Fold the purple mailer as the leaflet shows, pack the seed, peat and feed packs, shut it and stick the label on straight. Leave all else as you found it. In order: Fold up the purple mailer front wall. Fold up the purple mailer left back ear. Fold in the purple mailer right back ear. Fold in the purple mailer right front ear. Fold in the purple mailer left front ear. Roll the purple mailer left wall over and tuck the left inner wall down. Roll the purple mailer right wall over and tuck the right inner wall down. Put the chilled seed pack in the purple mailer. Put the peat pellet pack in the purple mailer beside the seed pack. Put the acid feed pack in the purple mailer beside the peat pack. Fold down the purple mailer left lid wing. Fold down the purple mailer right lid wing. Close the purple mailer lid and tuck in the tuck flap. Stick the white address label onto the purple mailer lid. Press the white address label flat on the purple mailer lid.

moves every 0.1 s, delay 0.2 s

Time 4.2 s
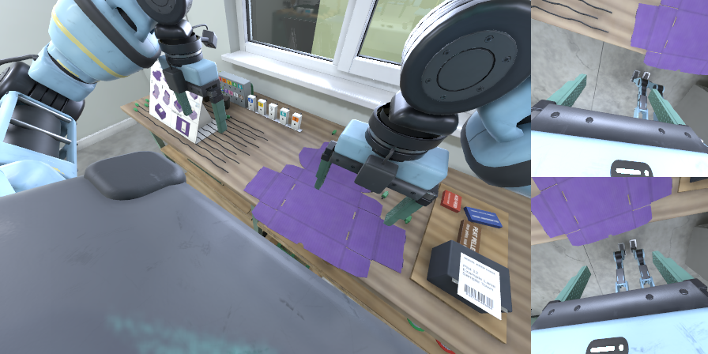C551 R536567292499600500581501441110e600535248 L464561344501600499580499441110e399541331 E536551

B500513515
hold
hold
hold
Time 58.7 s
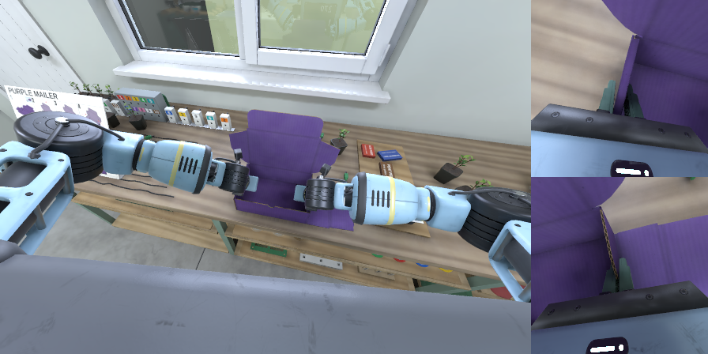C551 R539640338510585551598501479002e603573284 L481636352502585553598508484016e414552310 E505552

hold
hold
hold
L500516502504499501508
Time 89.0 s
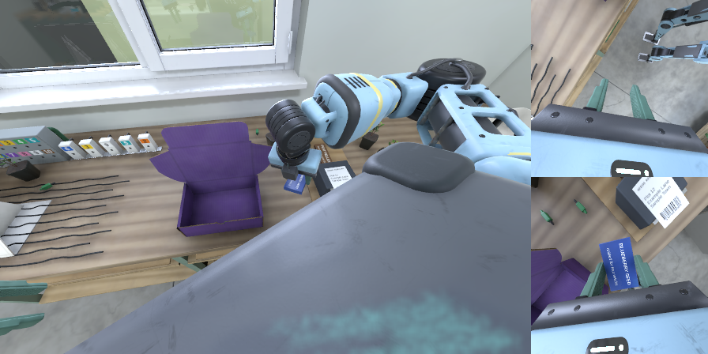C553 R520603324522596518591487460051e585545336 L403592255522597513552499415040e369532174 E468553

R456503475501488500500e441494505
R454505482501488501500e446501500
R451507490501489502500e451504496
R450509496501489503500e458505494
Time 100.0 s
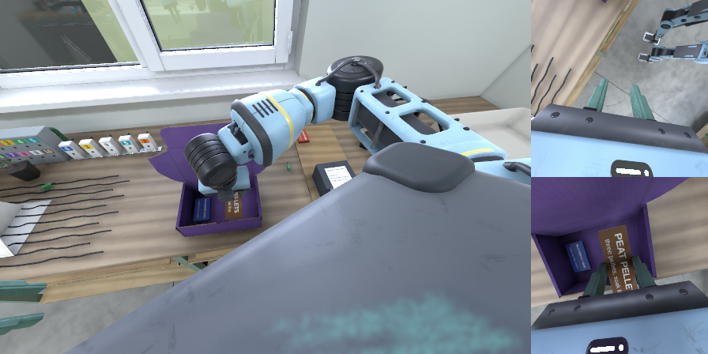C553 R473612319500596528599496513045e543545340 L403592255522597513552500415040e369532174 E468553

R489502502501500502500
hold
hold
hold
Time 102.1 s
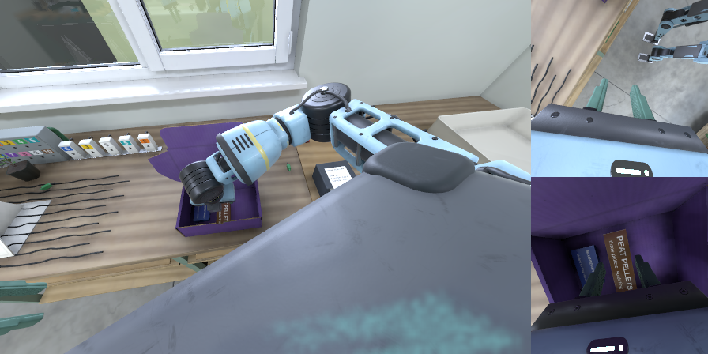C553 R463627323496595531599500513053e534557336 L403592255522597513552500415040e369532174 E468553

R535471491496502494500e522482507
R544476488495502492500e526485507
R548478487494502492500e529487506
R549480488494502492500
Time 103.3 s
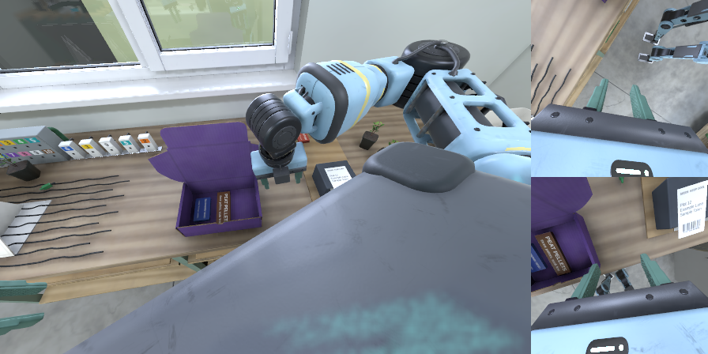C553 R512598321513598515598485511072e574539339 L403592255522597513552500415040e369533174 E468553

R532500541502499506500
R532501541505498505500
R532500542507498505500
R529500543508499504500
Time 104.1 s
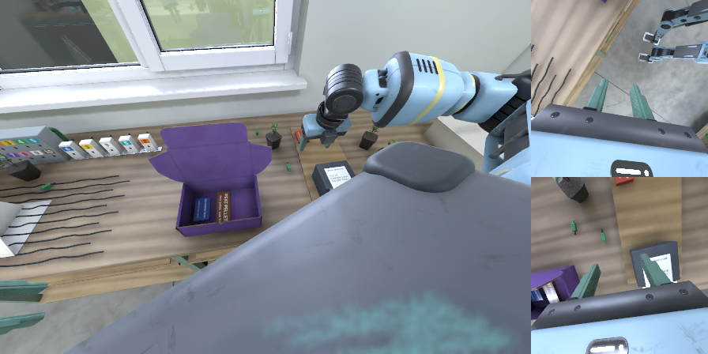C553 R539599357496596528599499515072e614543319 L403593255522597513552500415040e369532174 E468553

R504517547501500500500e487500512
R500520548
R499520548
R498520547
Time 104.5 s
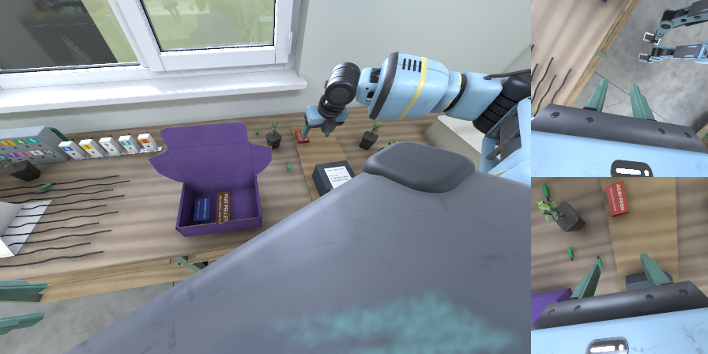C553 R543605377496595530599500515072e613543320 L403592255522597513552500415040e369532174 E468553

R497521548
R497521548500500501500
R497521547
R497520546e462509518
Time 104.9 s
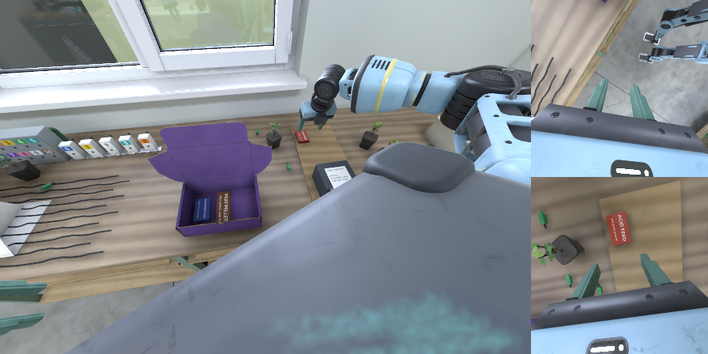C553 R543614398496595530599500515072e603546328 L403592255522597513552500415040e369532174 E468553

R497519543e458510517
R497512529
R497505511
hold
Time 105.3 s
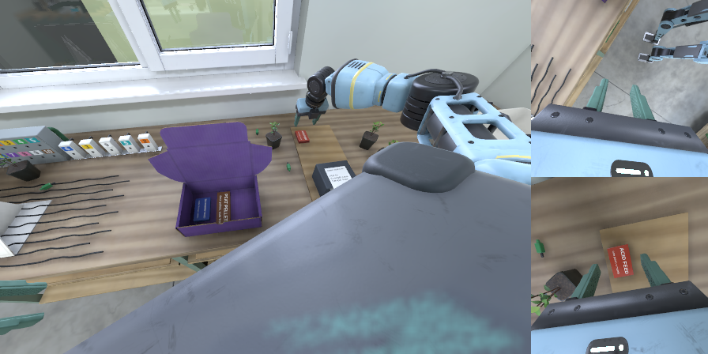C553 R543622417495595530599500515072e587550335 L403592255522597513552500415040e369533174 E468553

hold
hold
hold
hold
R499500500
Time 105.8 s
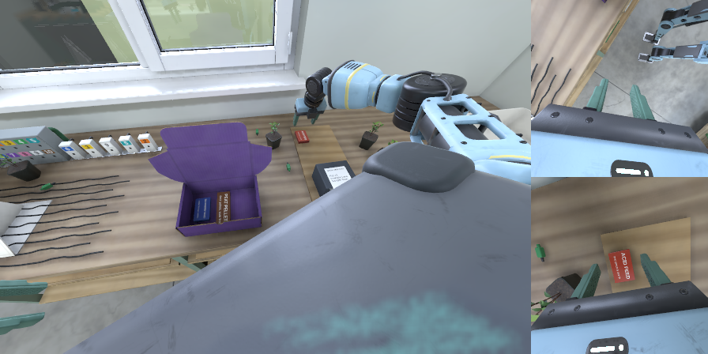C553 R543623418495595531599500515072e584551337 L403593255522597513552500415040e369532174 E468553

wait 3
R498515501500500500497e497511503 Le499507500
R497528503
R498529502
R498516503500500501497
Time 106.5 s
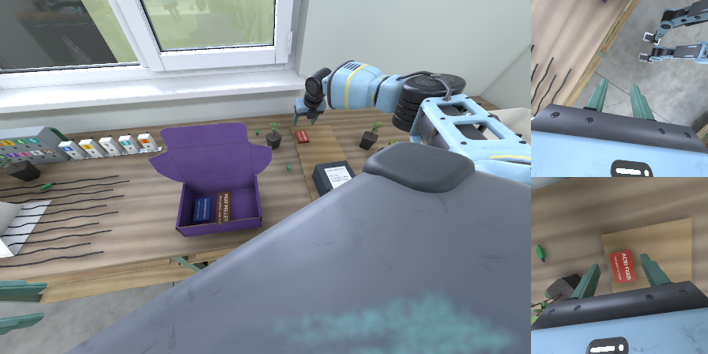C553 R542624418495595531599500515069e583552337 L403592255522597513552500415040e369532174 E468553

R500519499
R500517499500500500497
R500510500
R500503500500500500497
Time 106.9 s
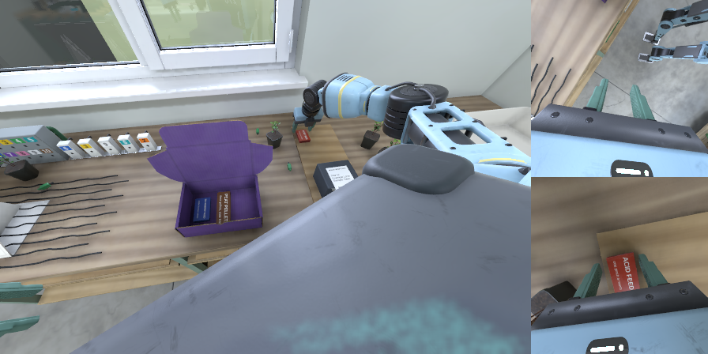C553 R542634418495595530599500515066e580557337 L404591254522597513552500415040e369532173 E468553

hold
R500500500500500500497
hold
R499500500500500500497
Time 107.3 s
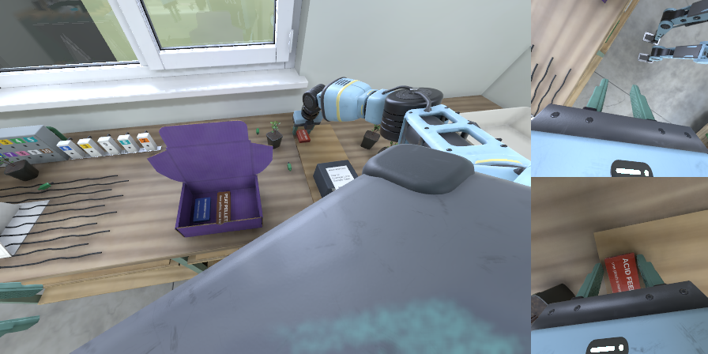C553 R542636418495595530599500515060e579558336 L404591254522597513552500415040e369532173 E468553

hold
R500500500500500500497
hold
R500500500500500500497
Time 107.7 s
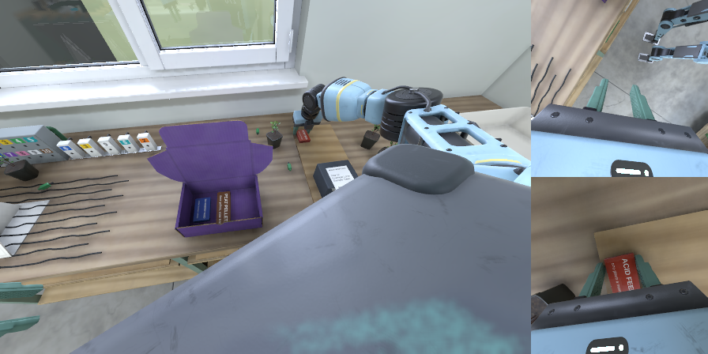C553 R542636418495595530599500515054e579558336 L404591254522597513552500415040e369532173 E468553

hold
R500500500500500500497
hold
R500499500500500500497
R500485497
R500464493
R501456482501499500500e530474495
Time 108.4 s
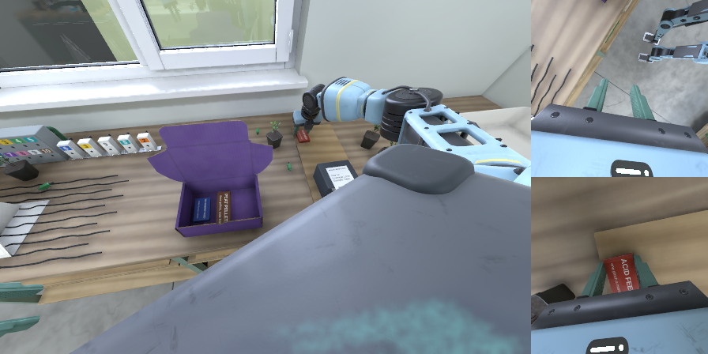C553 R542636418495595530599500515049e579558336 L404591254522597513552500415040e369532173 E468553

R501461468500498500500
R495464465500498500500
R486460471500497500500
R478457478499497500500
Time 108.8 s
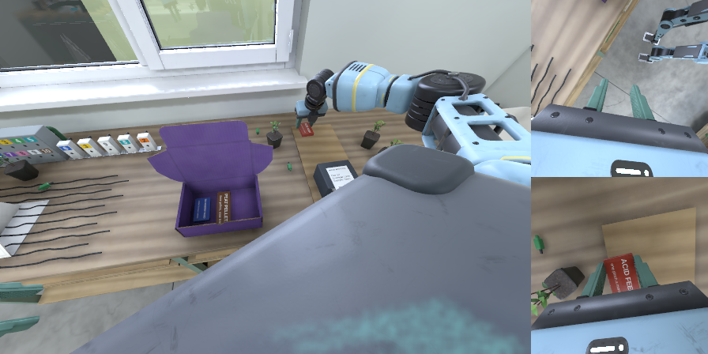C553 R542620410495595531599500516049e591549334 L404591254522597513552500415040e369532173 E468553

R474457484499497499500
R469460496500497500500e483485508
R464464508500497500500e470485513
R473475511
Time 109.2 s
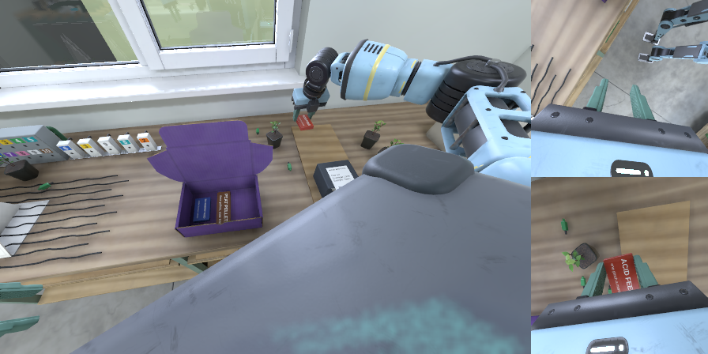C553 R534602400494595531598500520049e596543332 L404591254522597513552500415040e369532173 E468553

R488491505
hold
hold
hold
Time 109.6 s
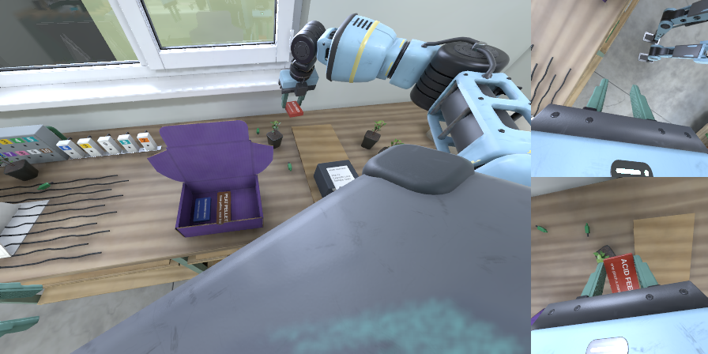C553 R524591403493595530597500523049e587538335 L404591254522597513552500415040e370532173 E468553

hold
B500501499
B497505492
B494511482
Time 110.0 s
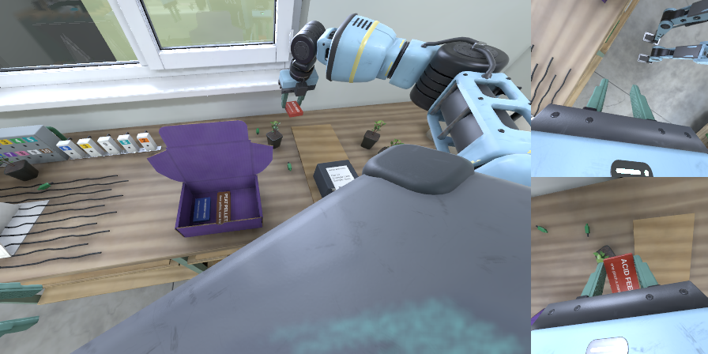C553 R524592403493595530597500523049e587539335 L404590254522597513552500415040e370532173 E468553

B490518470
R499498498500500500500 B487524460
B485529453
B484533448
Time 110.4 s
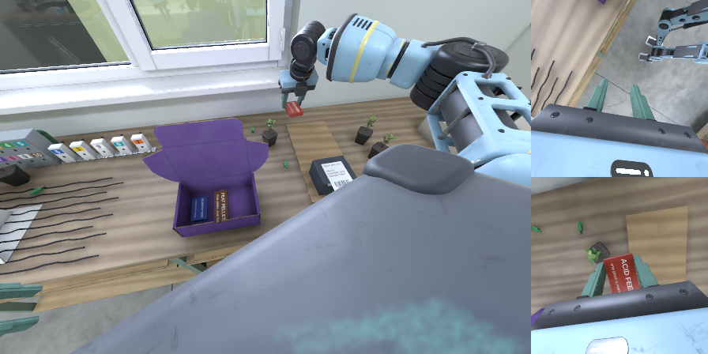C553 R523592403493595530597500523049e586538335 L404590254522597513552500415040e369532172 E468553

B483535444
B482535442
B483533445
B484531450
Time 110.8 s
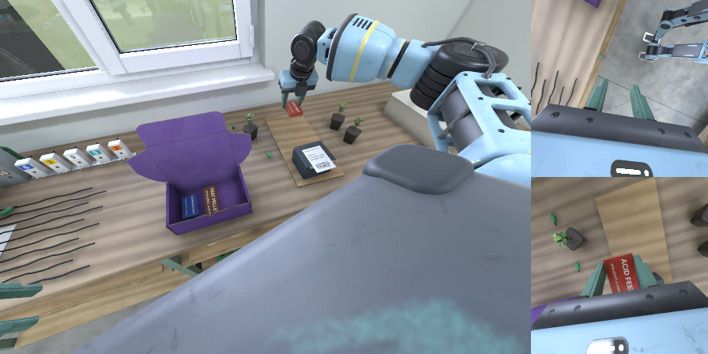C553 R524592403493595530597500523049e587539335 L404590254522597513552500415040e369532173 E468553

B486527456
B489522465
B492515474
B496508485
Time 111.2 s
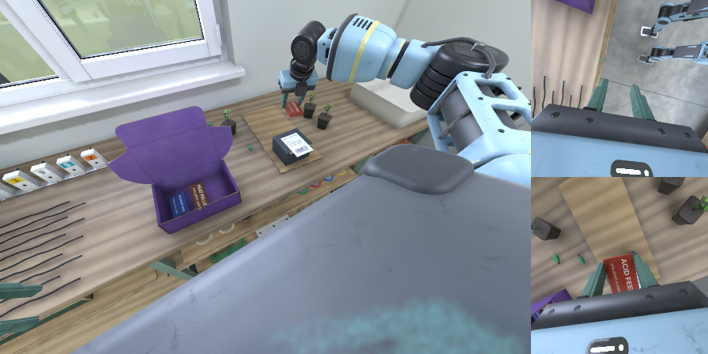C553 R524591403493595530597500523049e587539336 L404591254522597513552500415040e370532173 E468553

hold
hold
hold
hold
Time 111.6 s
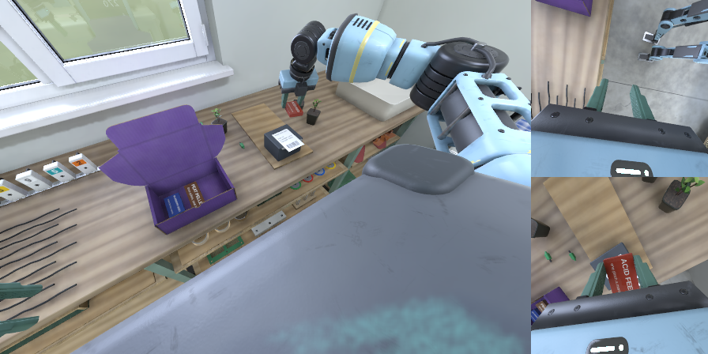C553 R524591403493595530597500523049e587539336 L404591254522597513552500415040e370532173 E468553

hold
R490504481500498500500
R479509463500497500500
R475511456500496500500
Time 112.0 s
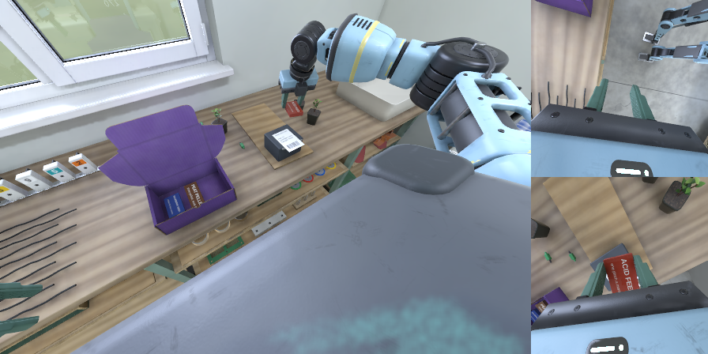C553 R524591403493595530597500523049e587539336 L404590254522597513552500415040e369532173 E468553

R474510456500496500500
R472510459500495500500e492500503
R468511461500495500500e486499505
R465512464500495500500
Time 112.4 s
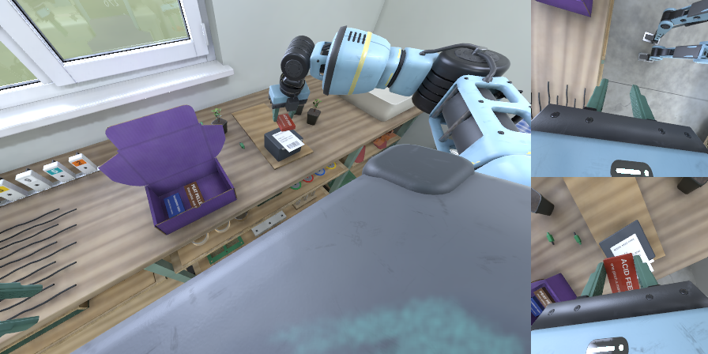C553 R514596386491595530596500528049e588540335 L404591254522597513552500415040e369532173 E468553

R463512466500495500500
R462511468500495500500
R461512468499495500500e468503507
R461512468499495500500e465503506
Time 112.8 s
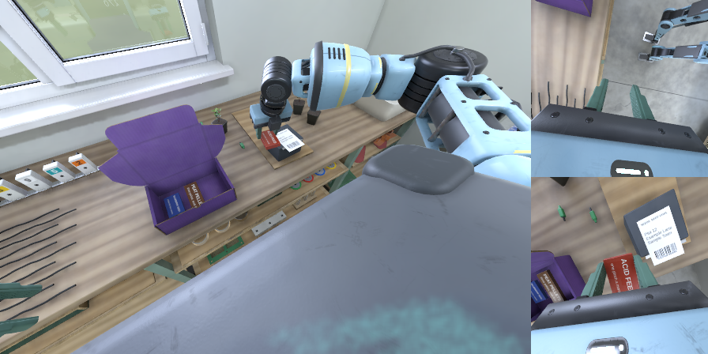C553 R498601370489595530594500535049e580541338 L404590254522597513552500415040e370532173 E468553

R461511469500496500500e464505504
R460511471500496500500e461506502
R458511474500495500500e459506500
R455513478500495500500e456508498
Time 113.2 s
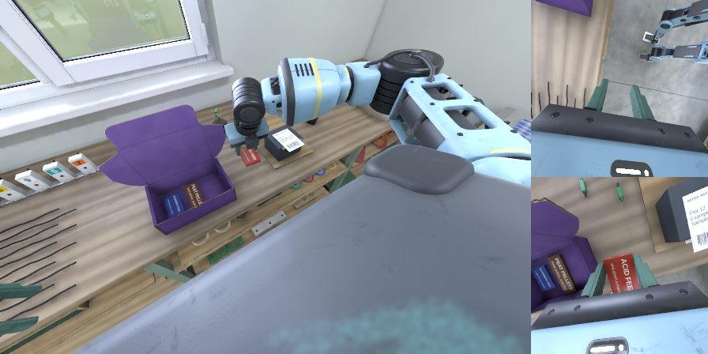C553 R481606356487595528591500542049e565543340 L404590254522597513552500415040e369532173 E468553

R453512482500495501500e455508496
R453511485500495501500
R456510486500495500500
R472505492
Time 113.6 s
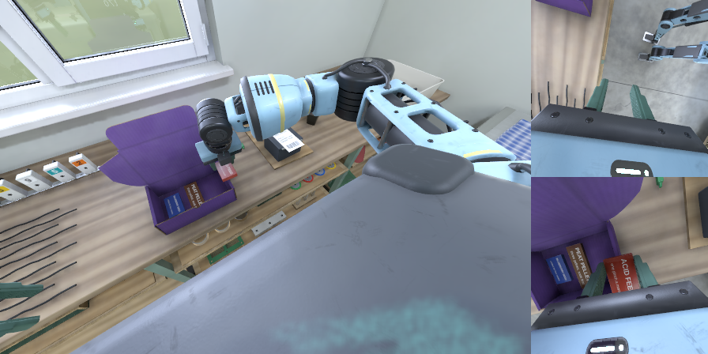C553 R462611346485595527588500548049e546546340 L404591254522597513552500415040e369532173 E468553

R490502497
hold
hold
hold
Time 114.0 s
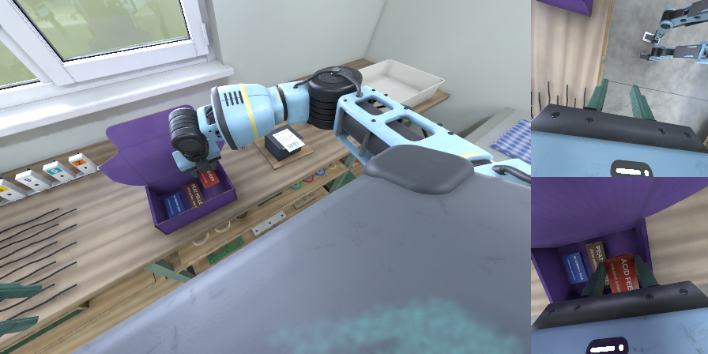C553 R450614342484595527586500552049e535549337 L404590254522597513552500415040e370532173 E468553

hold
R497519506
R495538511e493519495
R497549507e492523494
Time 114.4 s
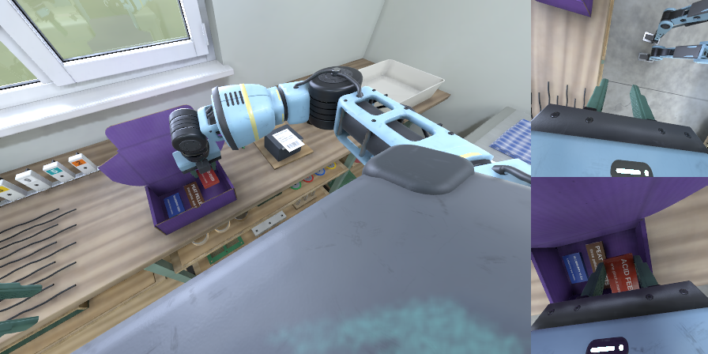C553 R450614342484595527586500552049e535549337 L404590254522597513552500415040e370532173 E468553

R499546503
R500537499
R500521500500500500508
R500509500
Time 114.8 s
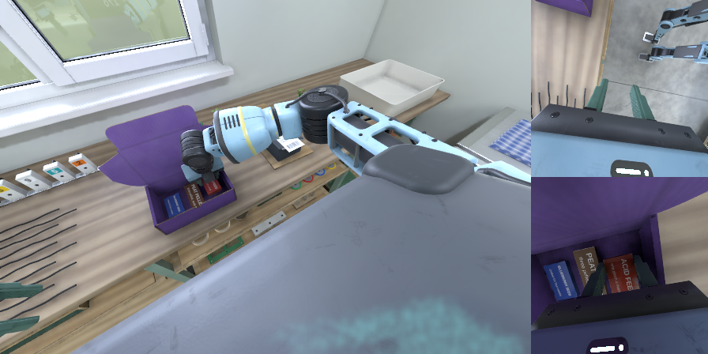C553 R448633345484595527586500552049e531558335 L404591254522597513552500415040e370532173 E468553

hold
hold
hold
hold
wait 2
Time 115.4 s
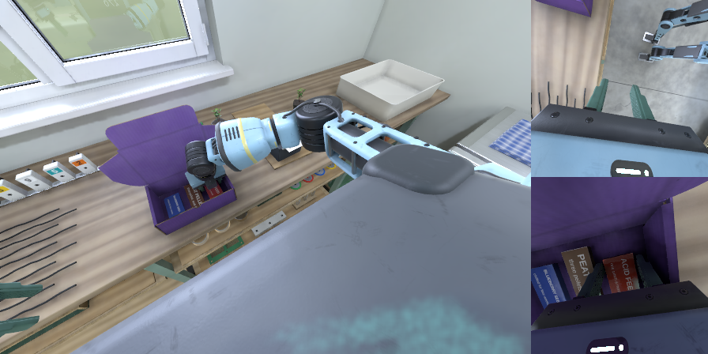C553 R448638345484595527586500552057e531562334 L404591254522597513552500415040e369532173 E468553

R501500501
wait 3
R500479500 L497487516
R500457500e505476507 L495475532
R500448501e506470507 L495471540
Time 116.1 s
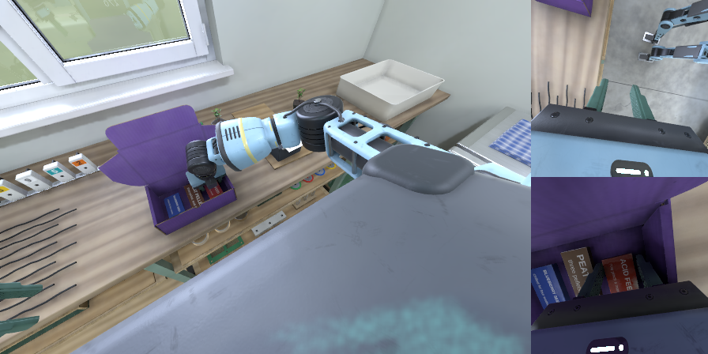C553 R448638345484595527586500552057e531562334 L404591254522597513552500415040e369532173 E468553

R502451499500500500497e507472506 L494474541499500500500
R504450499500495502500e514474507 L493480542
R508451499500490503497e522475508 L493487543
R510451499500487504500 L494493546500500500500
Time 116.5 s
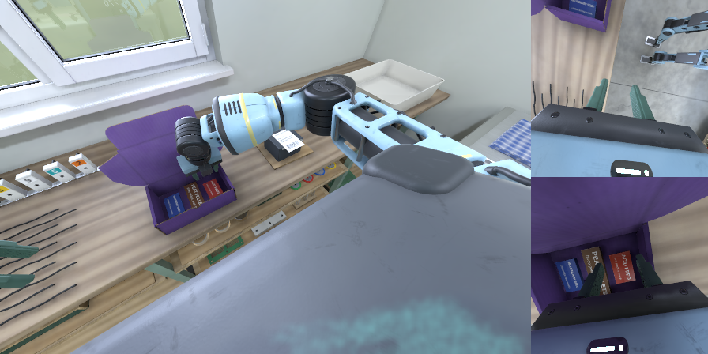C553 R448618345484595527586500552054e533551337 L402579269522597512552499414040e369523188 E468553

R511452499501486504497 L494498548
R511451499501485504500 L493500549500500500500e510496546
R511453499500485504497 L492500549e513496546
R511459502500483505500 L492500548500500500500e515498546
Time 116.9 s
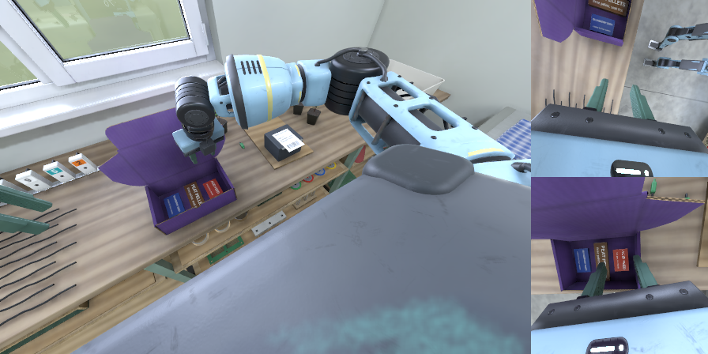C553 R452597345474594524575504566048e544541339 L399575289523597512552498414040e371519207 E468553

R510468506501480506497 L493501548
R510482512501475508500 L493501548
R509493517501470509500e530511500 L492502547
R508499522501468510500e523514500 L493510541499500500500
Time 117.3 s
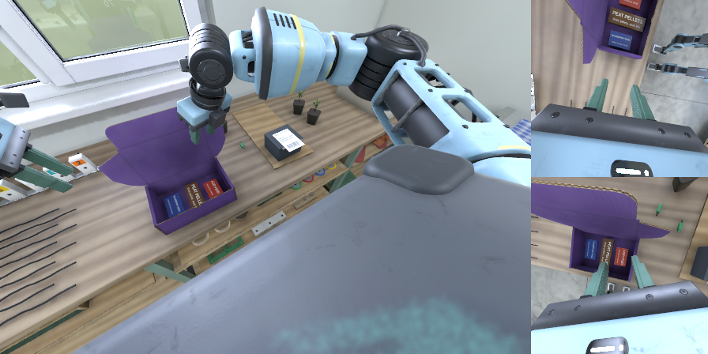C553 R457578345462591517555508583042e556535340 L397575310524596511551497414040e378519227 E468553

R506498525501468510500e513517500 L495518533
R505500528501469510500e502527500 L497518518
R503497529502469510500e490530499
R504500528502469510500e480524500
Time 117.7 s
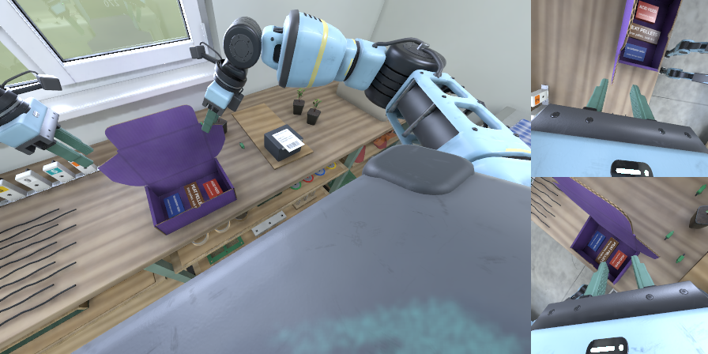C553 R461577354446584496511511599042e566541340 L395580328525596510551495414040e389525246 E468553

R504501527502470509500 L499501499
R504510524502474508500
R504524517501481506500
R504526509501489504500
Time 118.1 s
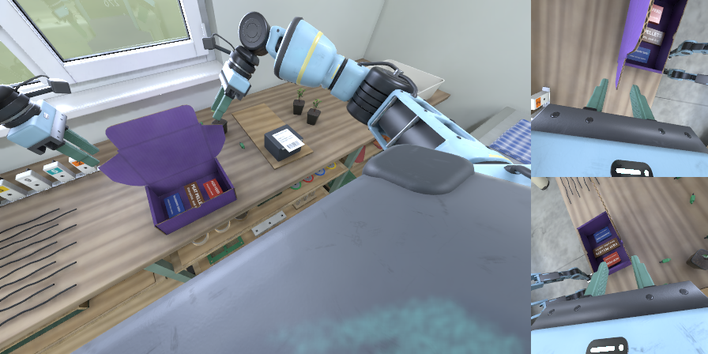C553 R463576367441576472466508594042e559551340 L394581330524596510551496414040e390526247 E468553

R502513504
hold
hold
R498502499500500500480 L501503500500500500482
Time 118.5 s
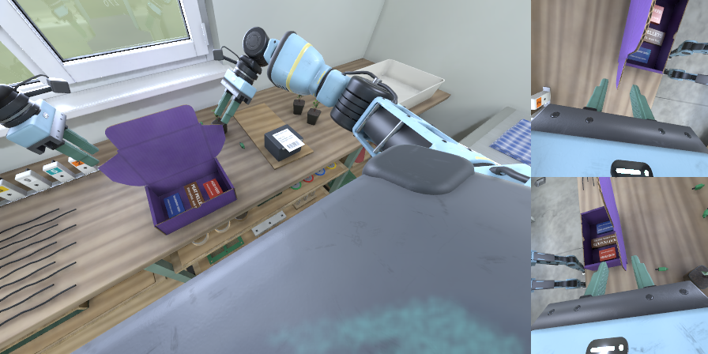C553 R464584372443573462448503585042e552554339 L394581330524596510551496414040e390526247 E468553

R492512495501499500500 L506515502501500501500
R485522491502498500500 L512527503502500501500
R483524489 L511531503
R485518491500500501478 L507525503501500500478e501508503
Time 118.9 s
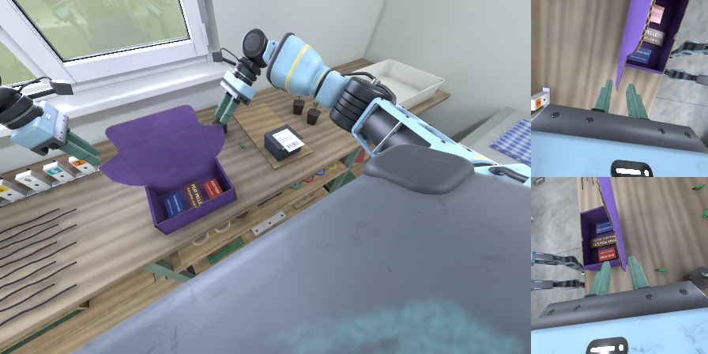C553 R463586371443573463448503585025e551555339 L395583330524597511551497414022e389527247 E468553

R492511495 L505514502e502502503
Le500502501
L502502500
R499502498500501499500 L502502500500499500500
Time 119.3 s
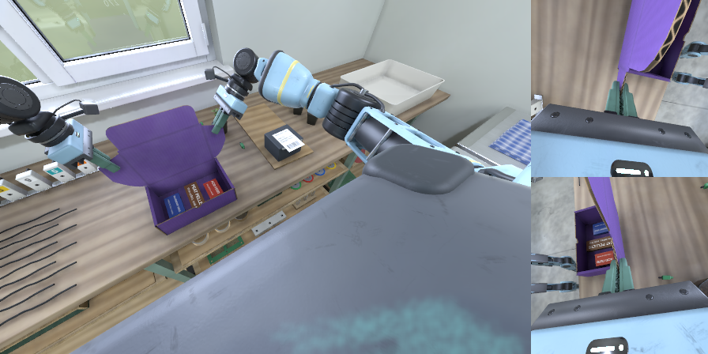C553 R457594368443573463447501585003e548559338 L399594331523596512552499414003e389531248 E468553

R500502497500509499500 L503502499500493500500
R501502495500518499500e530503502 L504502497500485500500
R501502493500526498500e538501501 L506502496500476501500
R501503492500531498500e537499500 L508502495500470501500
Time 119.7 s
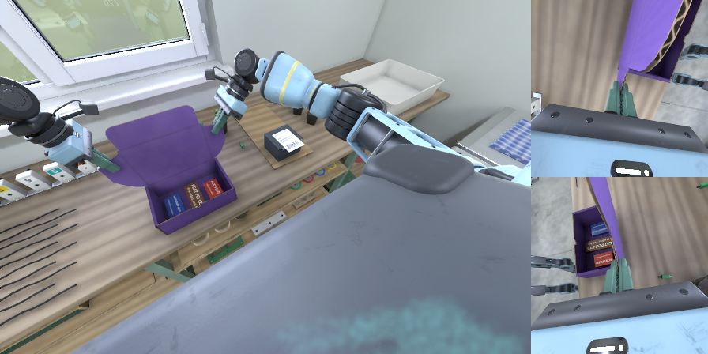C553 R457594367440573467452501588002e551560339 L399594331523596513555498417002e388531247 E468553

R501503492500533498500e531495499 L509502495500468501500e498479491
R500503492499531498500 L509502497500469500500e504475495
R499503492499530498500e509500499 L509501498499470500500e506479500
R499503493499530498500e499513498 L509501498500470501500e508482502
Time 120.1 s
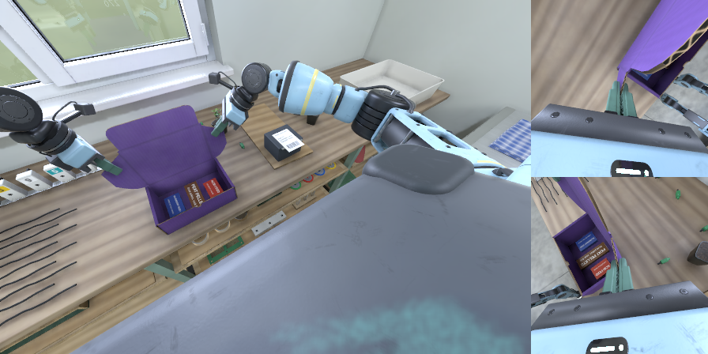C553 R458594365432573495493500600002e567560339 L401594329515597521584499446002e385525242 E468553

R498504492500531498500e489526495 L510501499500468501500e511481504
R497503492500534499500e478534492 L511501500500466501500e516479508
R496503492501536500500e468539489 L511501500501465501500e520478511
R496503492502537502500e462536487 L512501499503463502500
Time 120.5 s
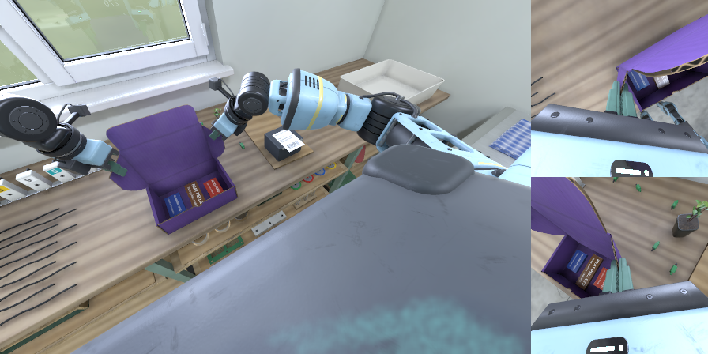C553 R458594361437573526537500593002e569565337 L405594327504597526599499489002e388516242 E468553

R497504491504535504500 L512502498506465503500
R501506489508526507500 L511504495510474505500e519481506
R505508487512517509500 L510505491513484507500e510487500
R508509487514509510500 L510507488515492508500e509489500
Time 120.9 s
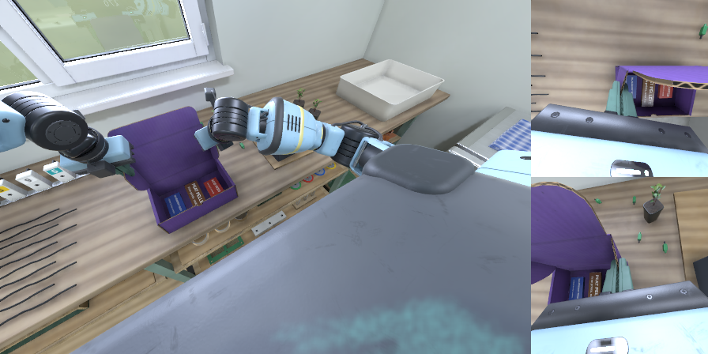C553 R456595356458568561582500557002e553581331 L411595326485594530589500545002e399504246 E468553

R509510488515503510500 L509509487515497509500
R510511489516501509500 L509511487515499509500e500504503
R510513488517502509500 L509513487516500509500e486523503
R508513488519502510500 L508514488518500510500e480536505
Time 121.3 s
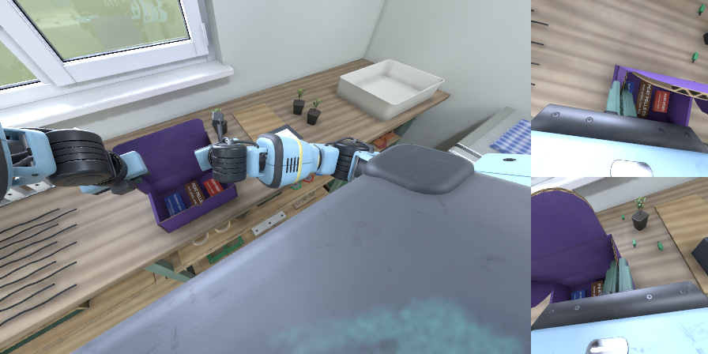C553 R458597351456550575587502549002e556587328 L414598322472584546584499554002e402500246 E468553

R508514490519501510500e506511491 L508515490518500509500e478546506
R507512492515501508500e509513488 L507512492515500507500e483542505
R504506496508501504500 L505506496e492523502
R501502499503501500500 L503501499502501500523e495507498
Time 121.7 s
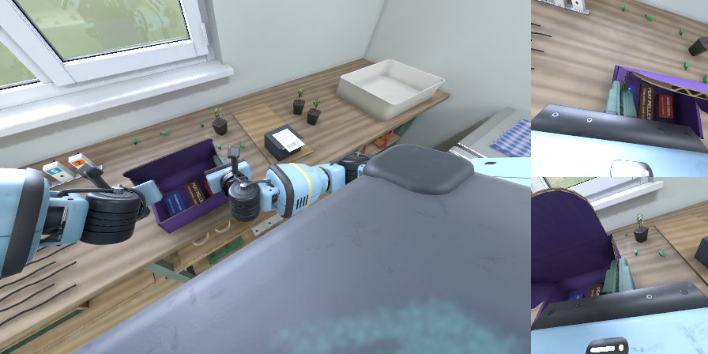C553 R462603345452522585587503549002e562593323 L417603316459564565584499554002e396513248 E468553

L502499499e494505496
L506494492e489505491
L513482480500500499500e482509484
R500499501 L517474473498503500515e482502480
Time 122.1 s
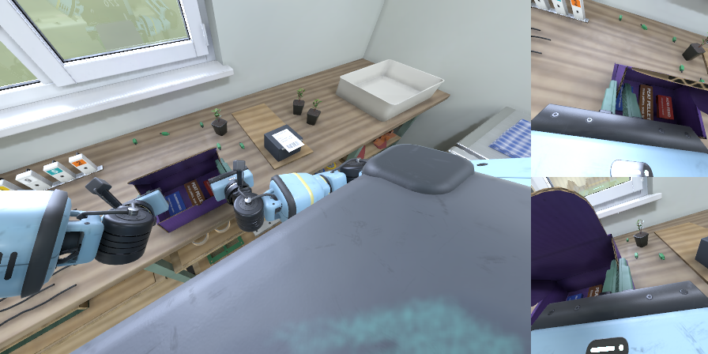C553 R463605344451514586587502549002e564596321 L418605315457558569584498554019e393520249 E468553

L514477474492509502500e489487480
L510477481487517505500
L508481485483522506500e493470471
L506482487481525506500e491475467
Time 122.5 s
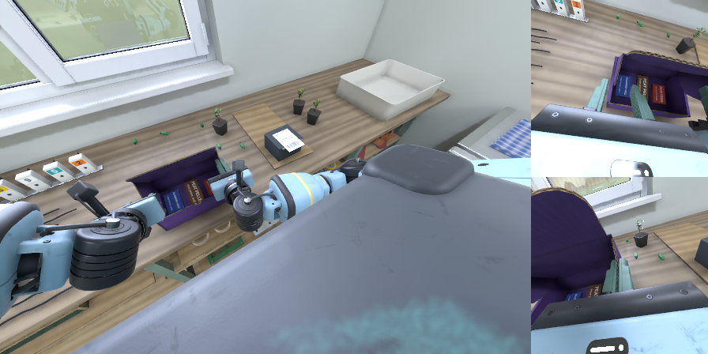C553 R463604344451514586587502549002e564596321 L424595305461561569588501548040e387519241 E468553

L505483487480526506500e492480468
L505483489480526507500e495481473
L507485492480526507500e502482484
L513485499484526509500e504490497
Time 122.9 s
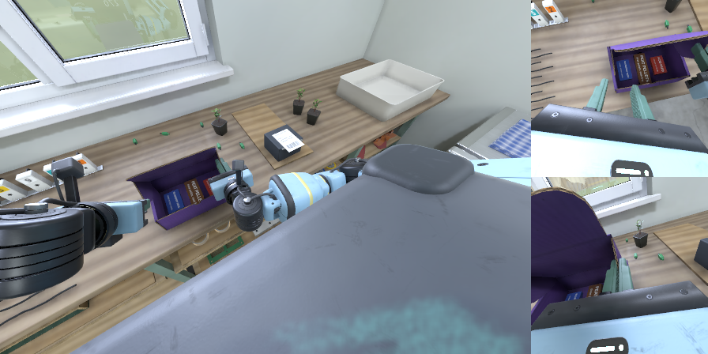C553 R463605345451515586587502549002e563596321 L427587299479576561598518511040e383508228 E468553

L521485510494526511500e507495509
L528487521502526512500e513495519
L534488530507526512500e520492526
L538489534509526512500e523494529
